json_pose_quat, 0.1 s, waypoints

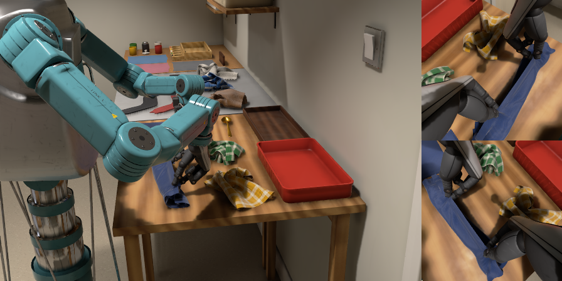R 352 -128 45, -70 0 -71, 69 26 -68, 0, tips 14 40 125, 17 52 126, 6 45 63. L 354 30 45, -71 0 -71, -68 26 68, 0, tips 10 -41 124, 18 -49 125, 6 -45 63. Base. Camera 240 -1253 603, 17 92 -37, 98 -19 -3
{"right": {"position": [0.352, -0.128, 0.045], "rotation": [0.302, -0.563, -0.734, 0.231], "gripper": 0.000, "thumb": [0.014, 0.040, 0.125], "index": [0.017, 0.052, 0.126], "middle": [0.006, 0.045, 0.063]}, "left": {"position": [0.354, 0.030, 0.045], "rotation": [0.305, 0.564, -0.732, -0.232], "gripper": 0.000, "thumb": [0.010, -0.041, 0.124], "index": [0.018, -0.049, 0.125], "middle": [0.006, -0.045, 0.063]}, "base": [0.000, 0.000, 0.000]}

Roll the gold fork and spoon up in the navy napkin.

{"right": {"position": [0.359, -0.129, 0.044], "rotation": [0.318, -0.558, -0.727, 0.243], "thumb": [0.018, 0.062, 0.116], "index": [0.020, 0.031, 0.116]}, "left": {"position": [0.359, 0.030, 0.044], "rotation": [0.322, 0.558, -0.724, -0.246], "thumb": [0.017, -0.062, 0.115], "index": [0.021, -0.030, 0.116]}, "base": [0.001, 0.000, 0.000]}
